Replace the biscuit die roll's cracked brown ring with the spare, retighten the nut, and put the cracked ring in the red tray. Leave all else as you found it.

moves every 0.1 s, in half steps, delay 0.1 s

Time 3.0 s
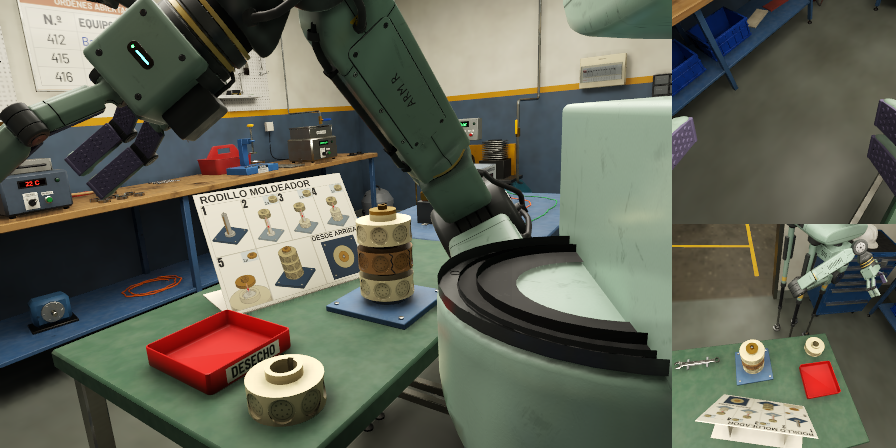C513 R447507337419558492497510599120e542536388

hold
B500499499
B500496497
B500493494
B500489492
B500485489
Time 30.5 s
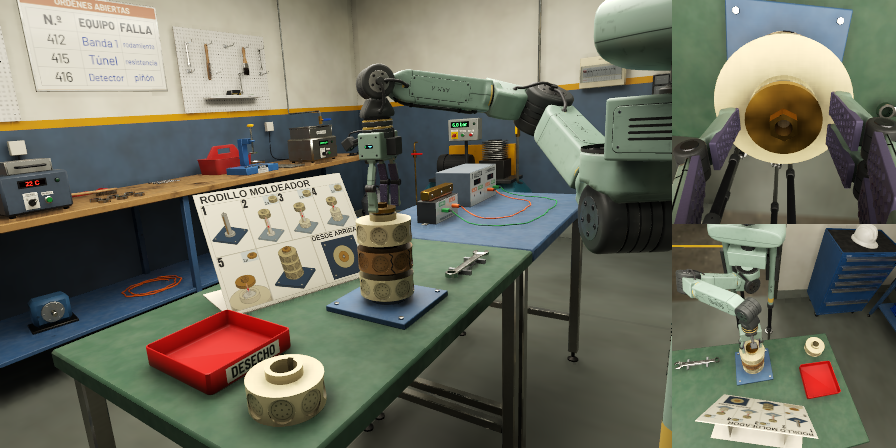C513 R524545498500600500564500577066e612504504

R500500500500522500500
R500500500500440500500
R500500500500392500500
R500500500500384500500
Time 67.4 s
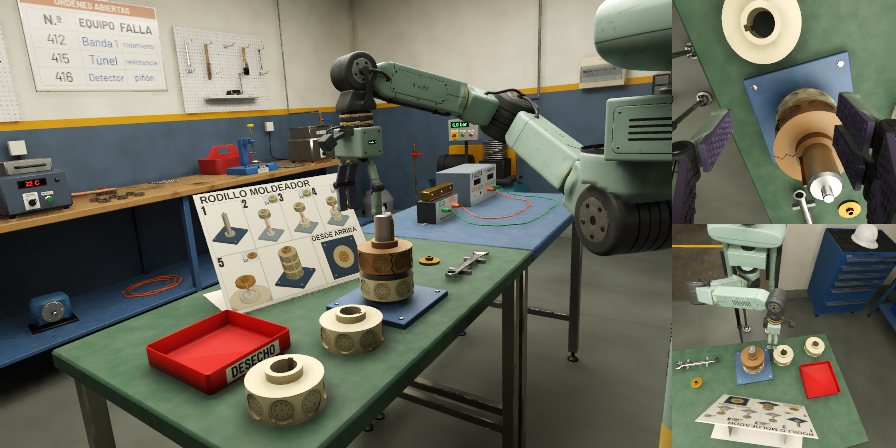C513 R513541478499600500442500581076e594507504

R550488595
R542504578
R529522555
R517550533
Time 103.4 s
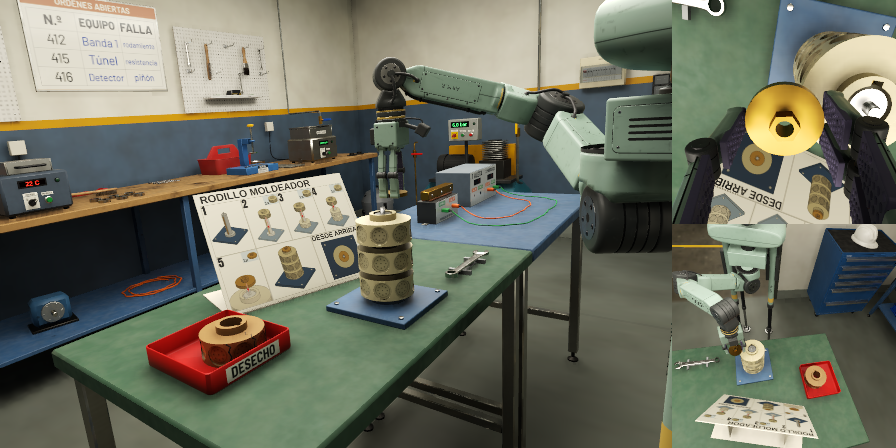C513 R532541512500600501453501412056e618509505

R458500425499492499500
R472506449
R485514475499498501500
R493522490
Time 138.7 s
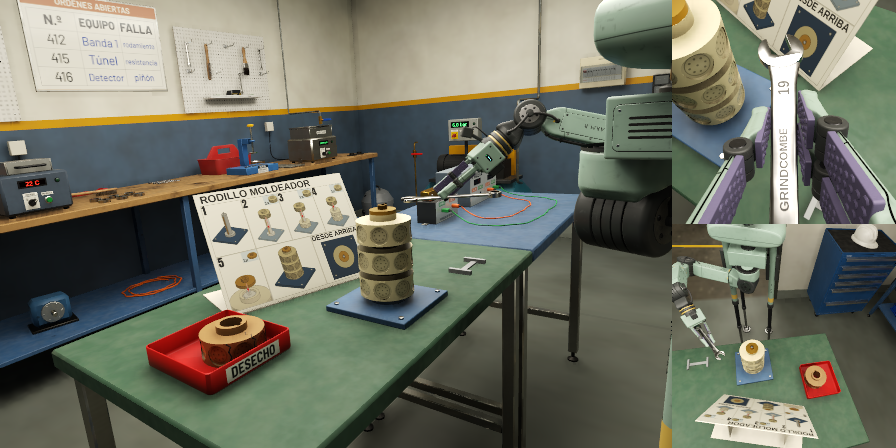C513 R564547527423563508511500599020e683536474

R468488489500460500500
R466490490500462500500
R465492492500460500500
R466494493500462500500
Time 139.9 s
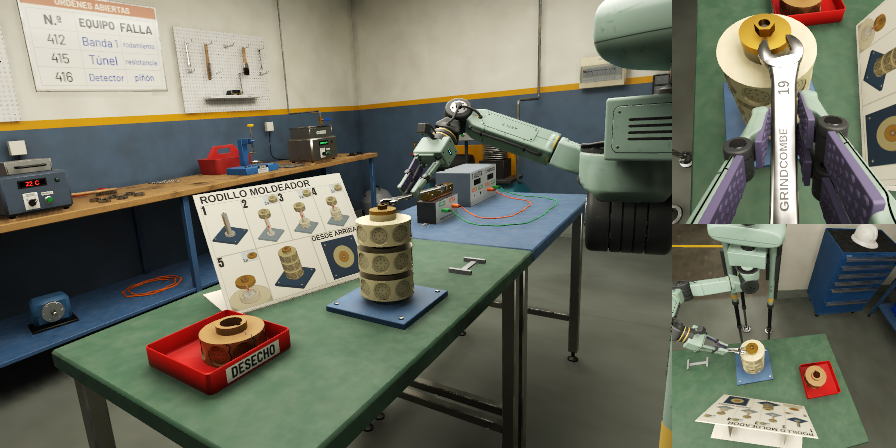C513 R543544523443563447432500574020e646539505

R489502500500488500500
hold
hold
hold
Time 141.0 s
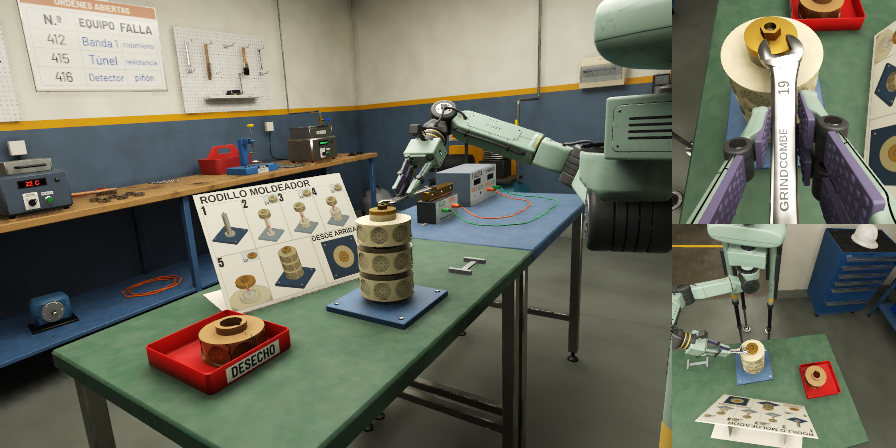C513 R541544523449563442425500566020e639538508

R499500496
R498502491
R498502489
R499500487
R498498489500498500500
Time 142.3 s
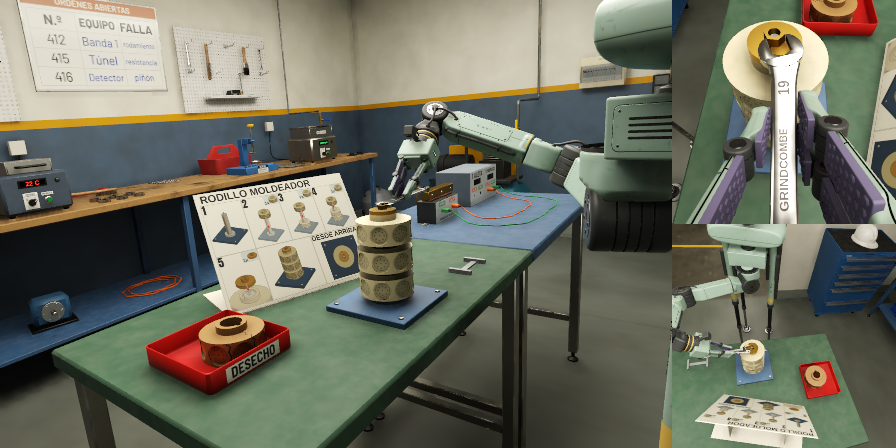C513 R538544521454563438419500559020e634538510

R485500498499488501500
R486498494500490500500
R489498488
R492500483
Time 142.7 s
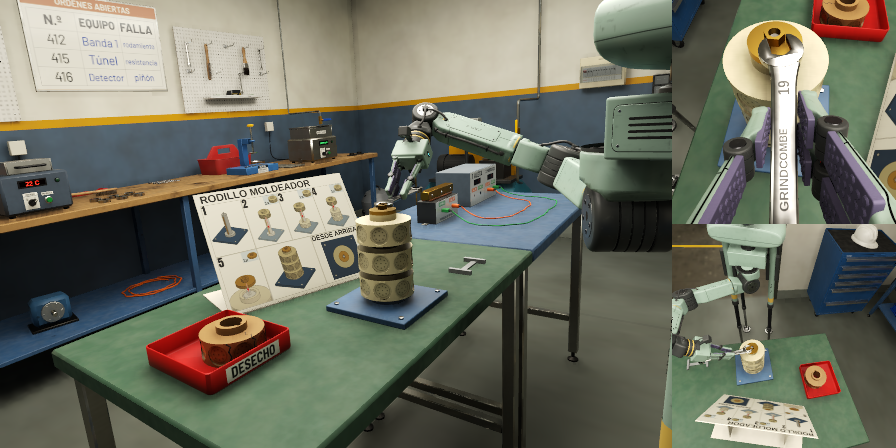C513 R536544522459563434415501553020e628537511

R492500477
R499498499500500500500
hold
hold
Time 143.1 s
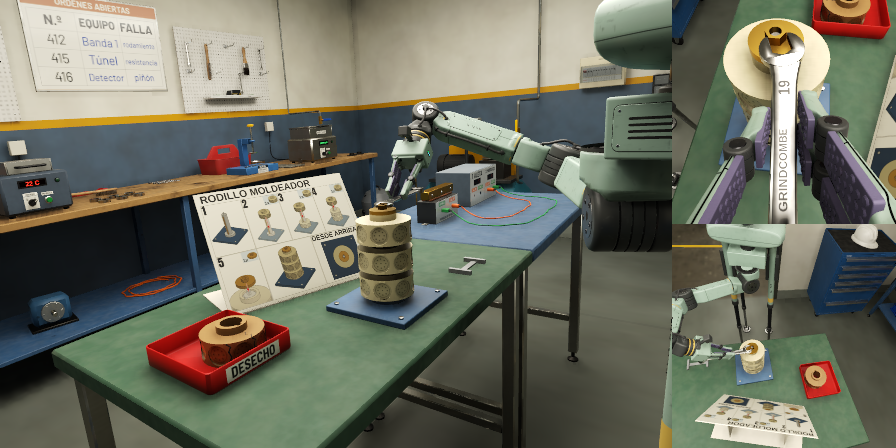C513 R536544522460564435415500553020e628537511

hold
hold
hold
R504498499500506500500
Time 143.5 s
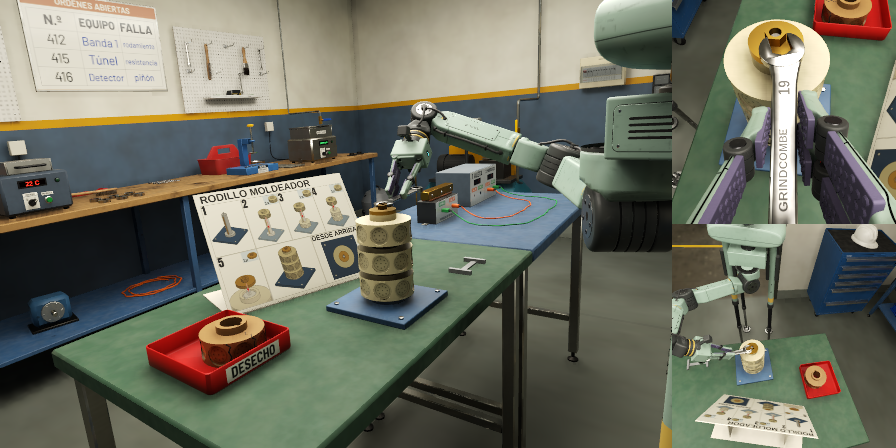C513 R536544522460564434415501552020e628537511

R511496498500514500500
R518496499501520501500
R523496501501520501500
R521498502499518501500
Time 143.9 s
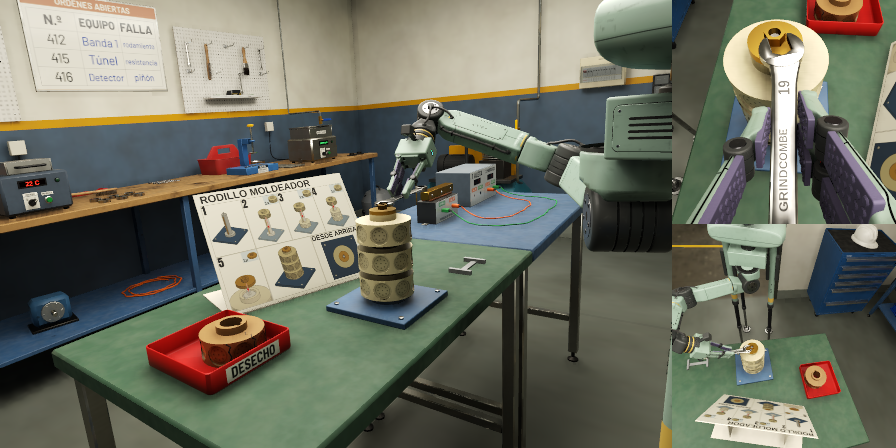C513 R538544522455564438419500559020e633537510

R516498499497512500500
R508498500500506500500
R503498500500502500500
hold
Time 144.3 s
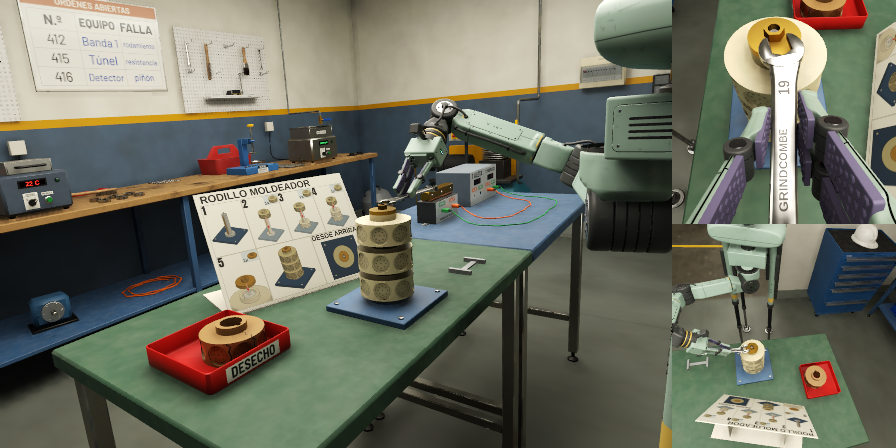C513 R541544522449564442425500566020e640538508

R500500500
hold
hold
R499500499
R499502496
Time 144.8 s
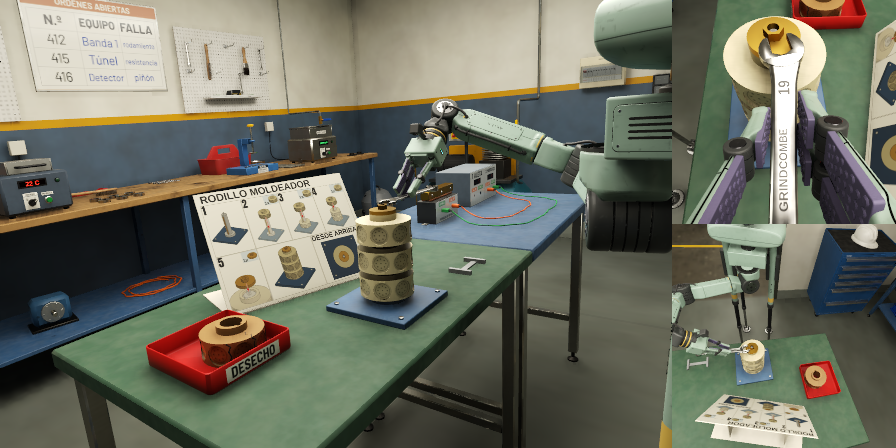C513 R541544522449564442425500567020e640538507

R499502493501498501500
R498500491
R498500491
R495500494
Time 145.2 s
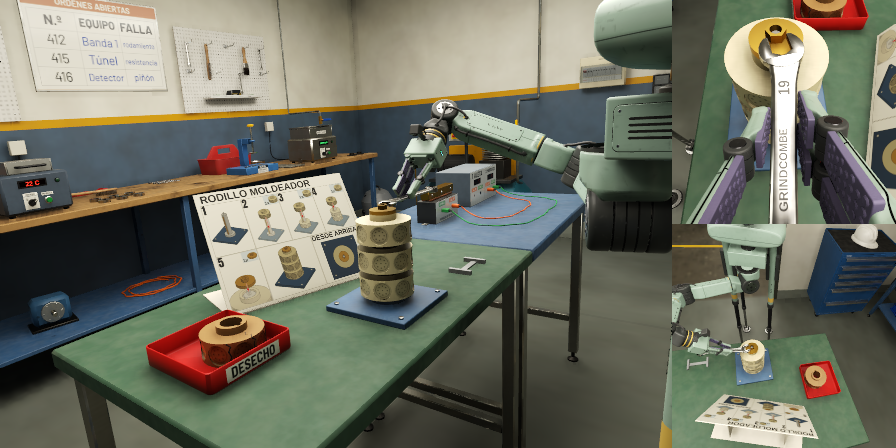C513 R541544520449564442425500566020e640539507

R492500500
R490498504499494499500
R491498505499490499500
R488500505500488500500
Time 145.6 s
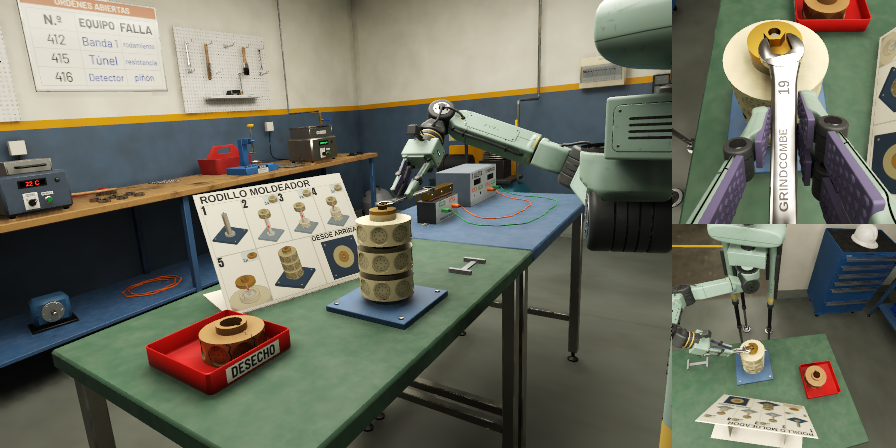C513 R539544521451564441423500564020e638539508

R490500504501488501500
R489500502500486500500
R489500502500488500500
R489500502500488500500
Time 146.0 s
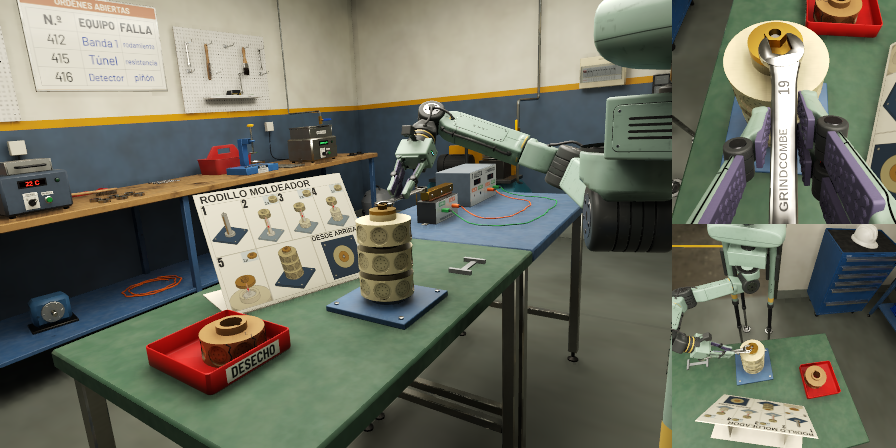C513 R537544522457564436418500557020e632538510

R490498495500490500500
R493498490
R496500484
R495500480
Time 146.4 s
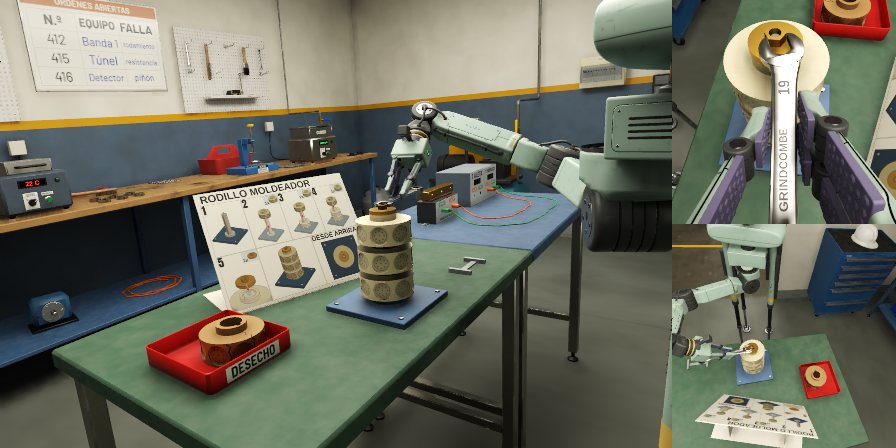C513 R536544522460564435415501553020e628537511

R494498476
R499498499500500500500
R497498500499498501500
hold
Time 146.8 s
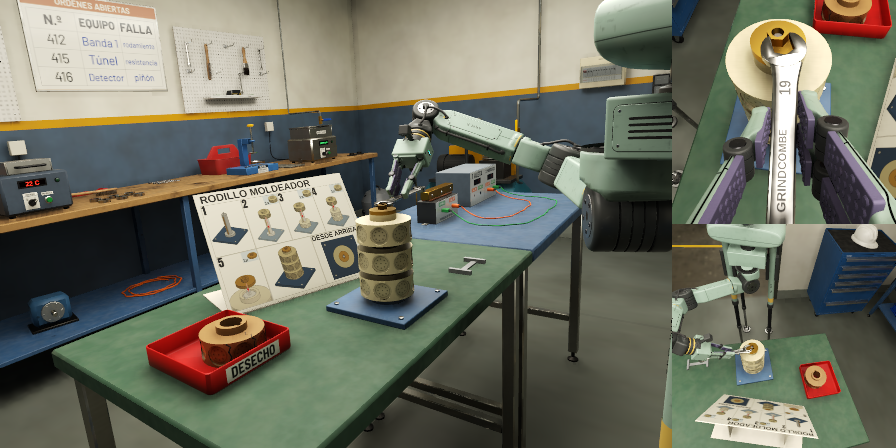C513 R536544522460565435415501553020e629537511

hold
hold
hold
R503498497499506501500
R510498499499512501500
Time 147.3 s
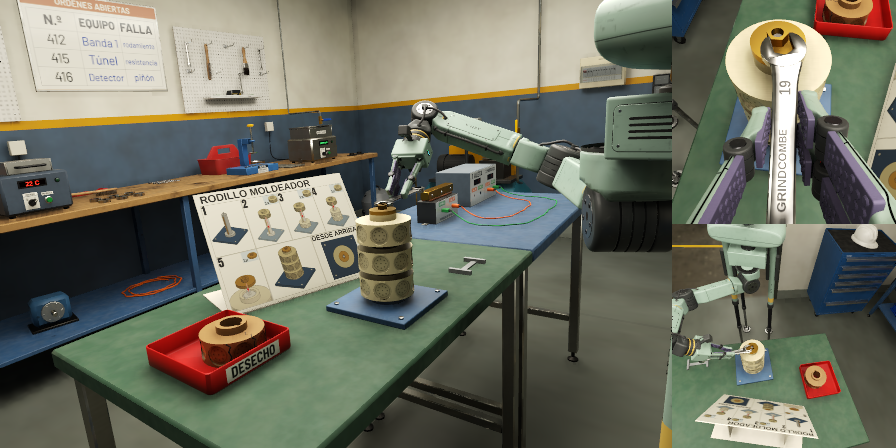C513 R536544522460564435415500552020e628537511

R518498502499518501500
R521500505499520501500
R521500505500518500500
R514498503500514500500
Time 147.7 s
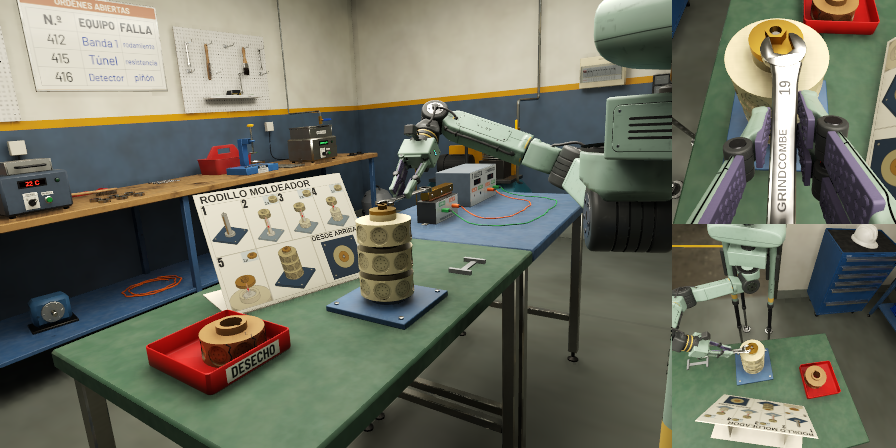C513 R539544522453564439421500561020e635539509

R507498502
R503500500
hold
hold
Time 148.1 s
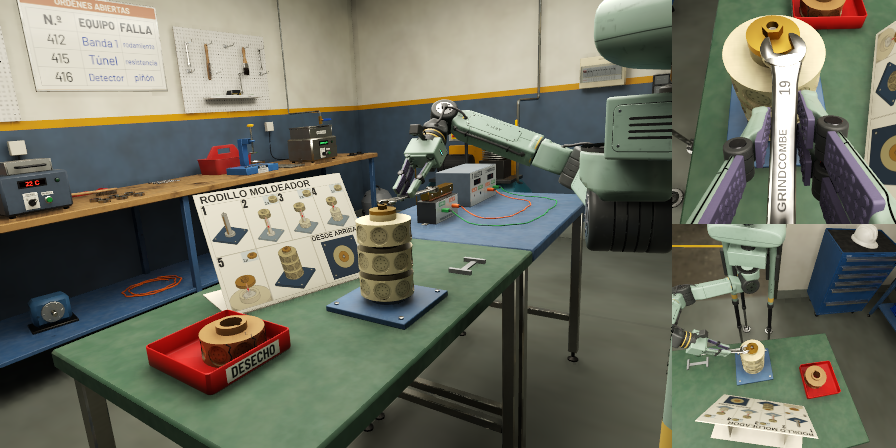C513 R541544522449564442425500566020e639540508

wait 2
R501498499
R502500493
R500500489
R499500487
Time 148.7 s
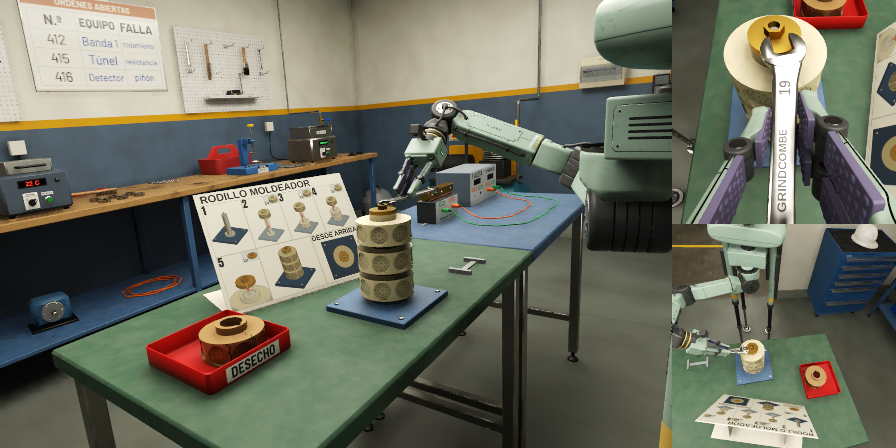C513 R541544522449564442425500566020e639540508

R496498490
R495498494
R493500498
R491500502499496501500
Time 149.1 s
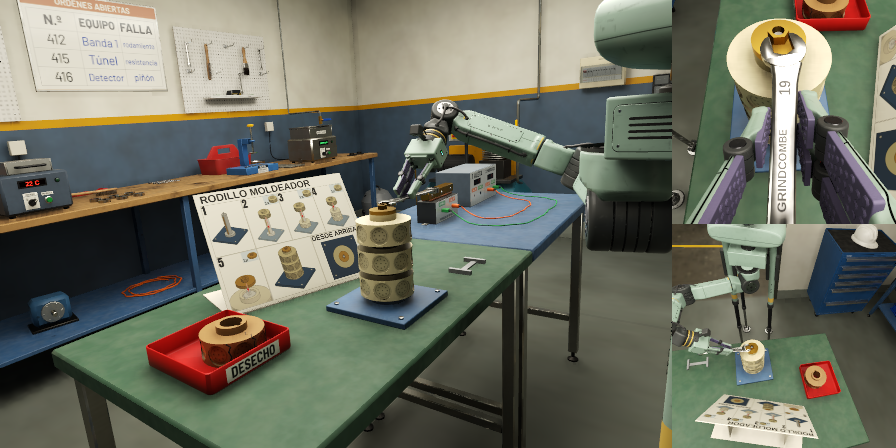C513 R541544520449564442425500566020e640540508

R491500505499492501500
R490498507500488500500
R488500505503488500500
R488500505501488501500
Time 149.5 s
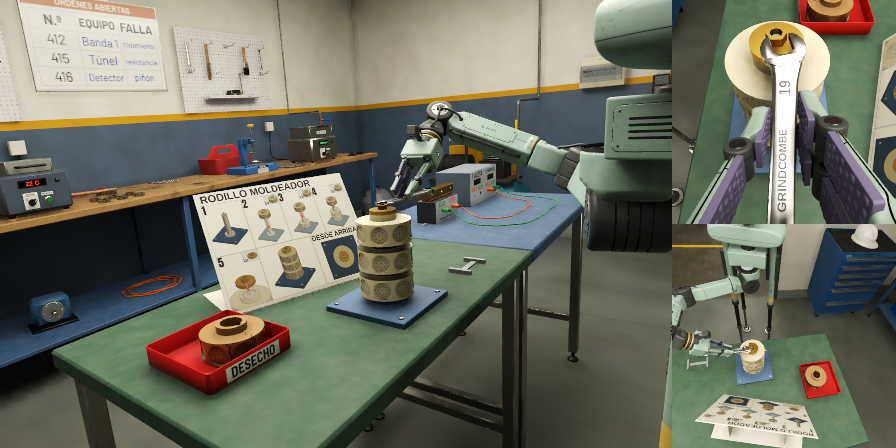C513 R539544521452563439421500562020e636540509

R489500502500488500500
R489498502500488500500
R489498500500490500500
R495500494
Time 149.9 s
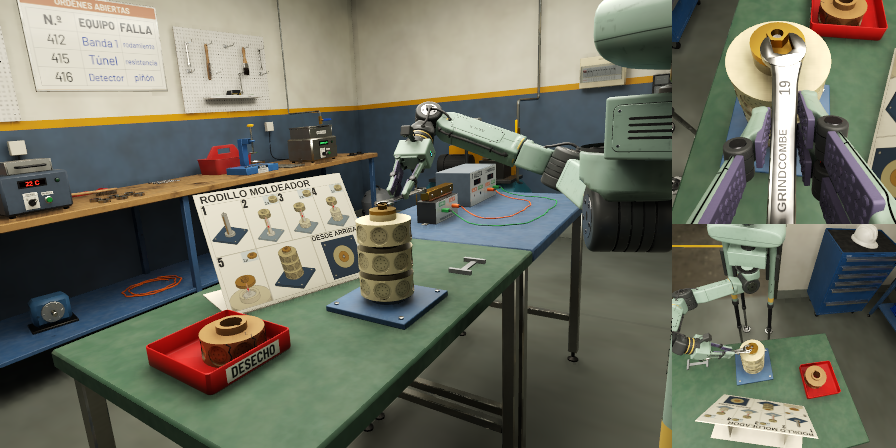C513 R537544522458563435416500554020e629539511

R496500487
R498500483
R495498480
R494498476
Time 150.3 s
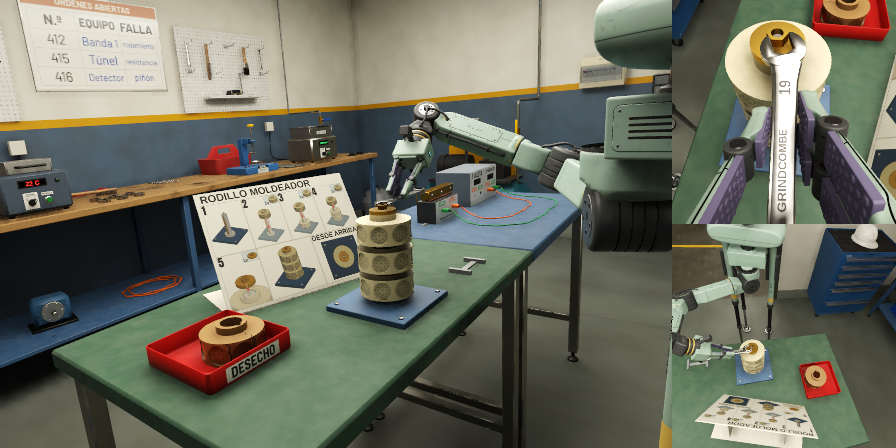C513 R537544522459564435416500554020e629539511

R499498499500500500500
R497498500499498501500
hold
hold
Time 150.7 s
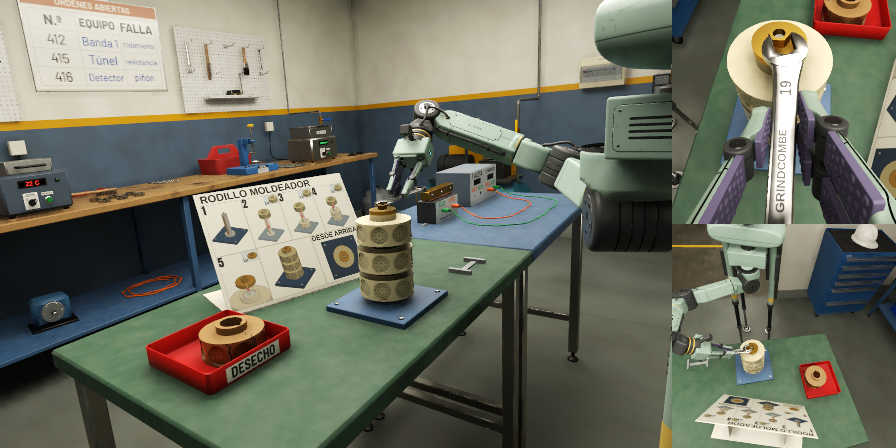C513 R537544521460564435415500553020e629538511

hold
hold
R503500497499504501500
R510500499499512501500
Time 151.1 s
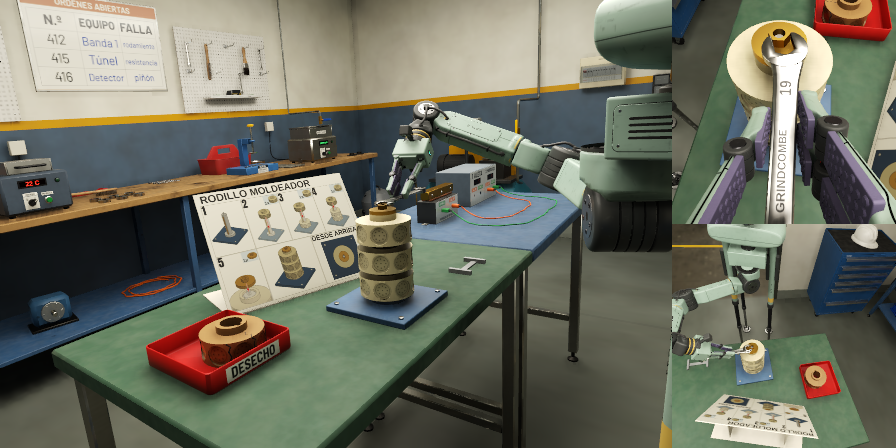C513 R537544521460564435415500553020e628538511

R518500502499518501500
R521498505500520500500
R520498504500518500500
R514498503500514500500
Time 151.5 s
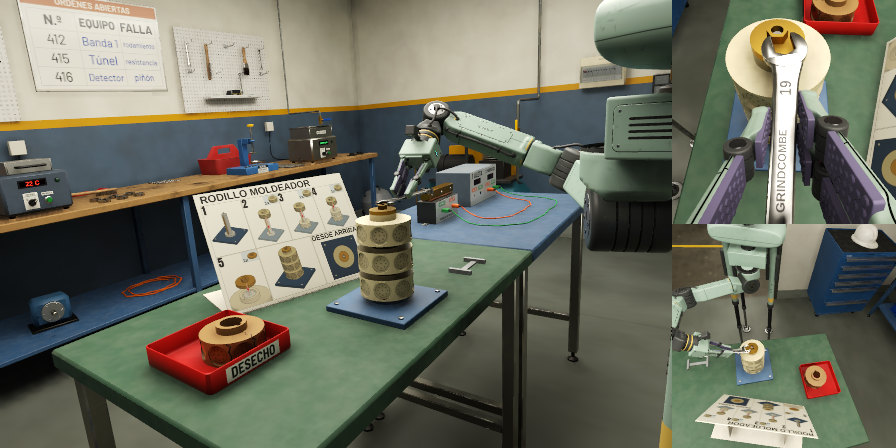C513 R540544522453563439421500561020e636540509

hold
R503500500
hold
hold
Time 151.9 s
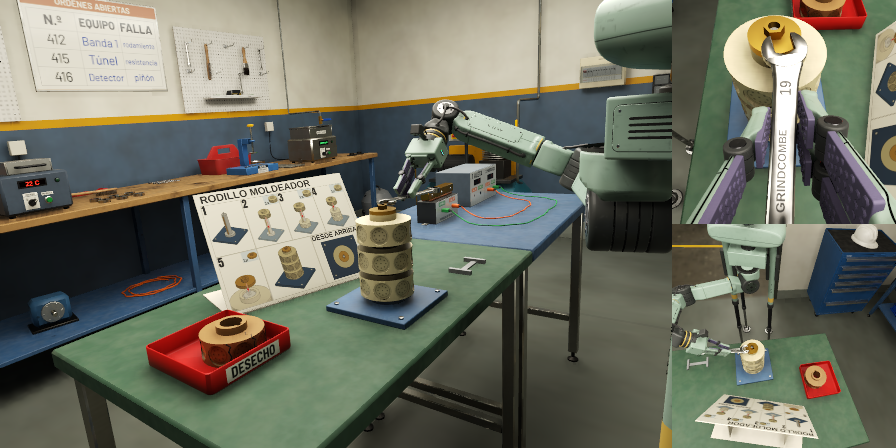C513 R541544522449563442425500566020e639540508

hold
hold
R501500501
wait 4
R500500494
R499500490
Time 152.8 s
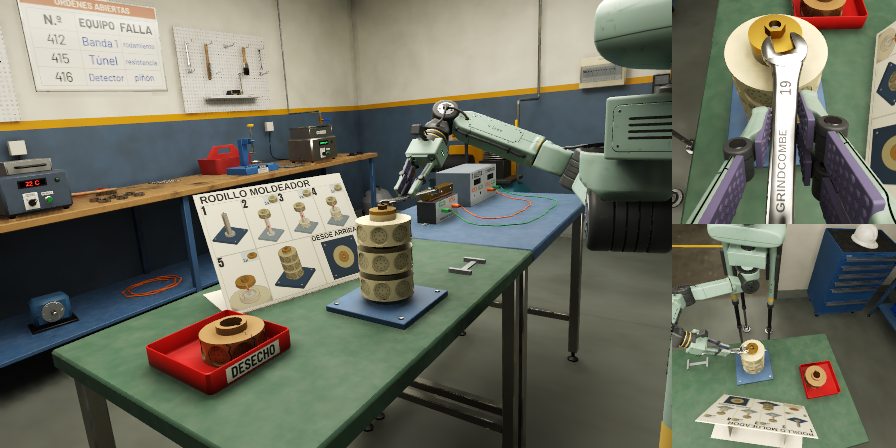C513 R542544522449563442425500566020e640541508

R498500489
R496498490499498501500
R493498495
R492498500
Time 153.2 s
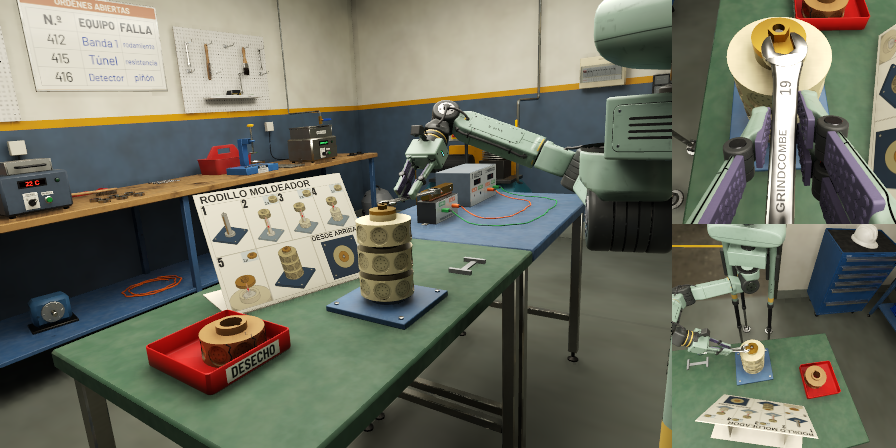C513 R541544520449563442425500566020e640541508

R490500504500494500500
R491500505500490500500
R490500507500488500500
R490498504500488500500
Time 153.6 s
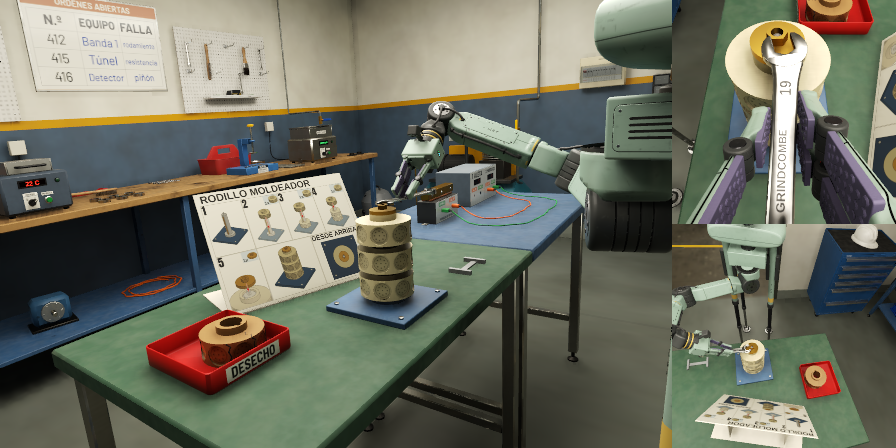C513 R539544521451563439422500562020e637541509

R489498502500488500500
R489500502500488500500
R489500502500488500500
R490500498501490499500
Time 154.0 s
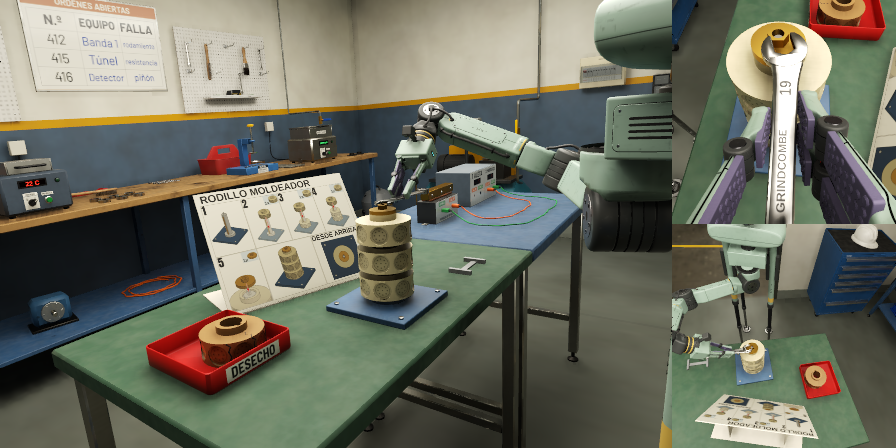C513 R537544521457563435417500555020e630540511

R495498494
R496500487
R498500483
R495500480499498501500
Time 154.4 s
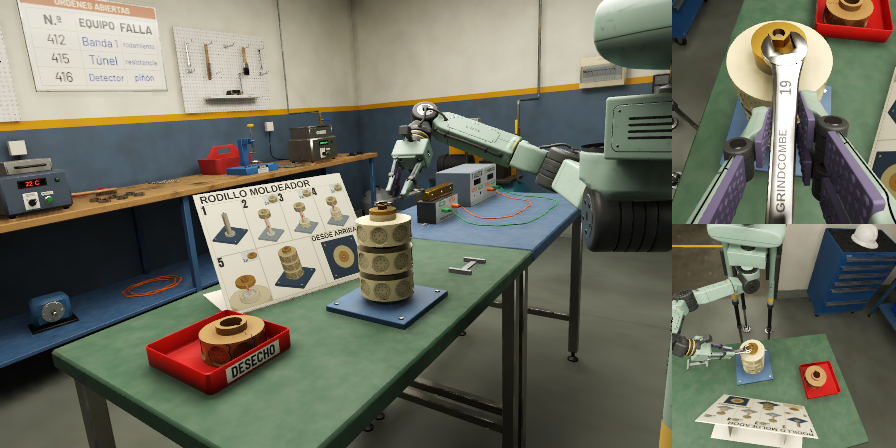C513 R536544522460564434415500552020e628539511

R494498476
R499498499500500500500
R497498500499498501500
hold
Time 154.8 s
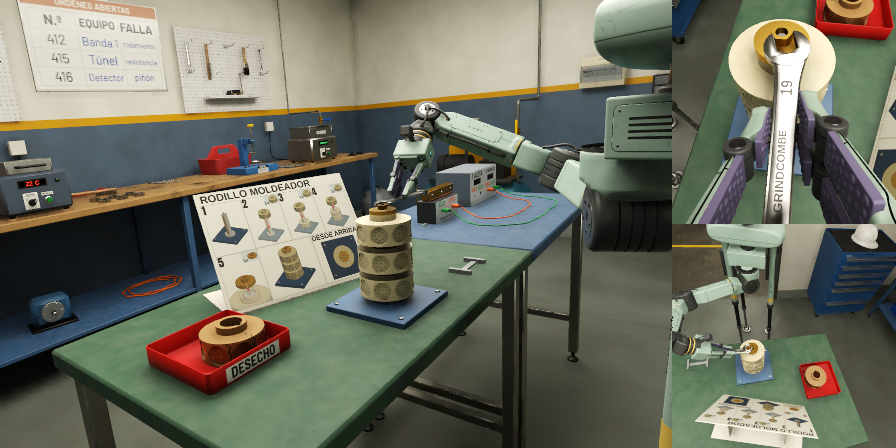C513 R537544521460564435415500552020e629539511

hold
hold
hold
R503498497499506501500
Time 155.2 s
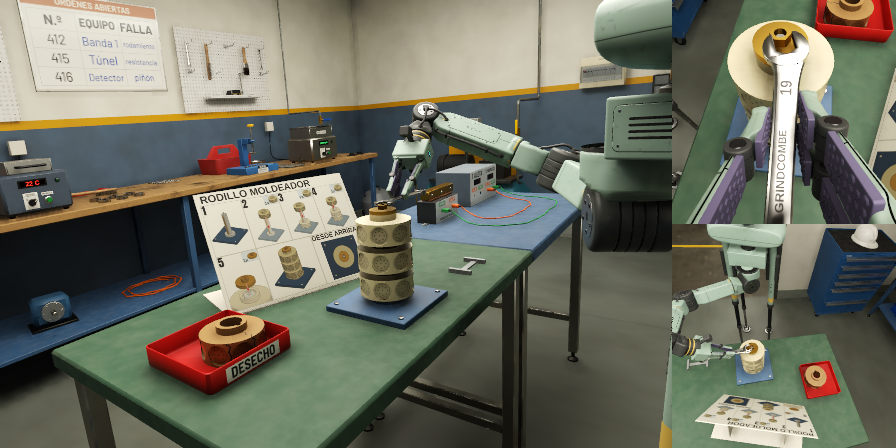C513 R537544521460564434415500552020e628539511

R510498499499512501500
R517498501499518501500
R522498504500520500500
R521500505500518500500
